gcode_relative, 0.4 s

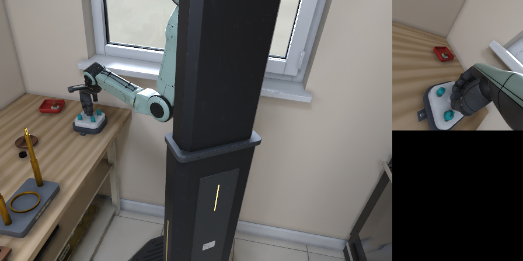R 559 253 83, 0 0 -100, 100 6 0, 17, tips 18 38 148, 30 74 150, 8 74 150, -13 52 67. Base. Camera -738 393 841, 73 -39 -56, -43 -90 8

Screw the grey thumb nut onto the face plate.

G91 G1 X0.9 Y1.6 Z0.5 A0.3 B0.1 C-27.9 S2.4
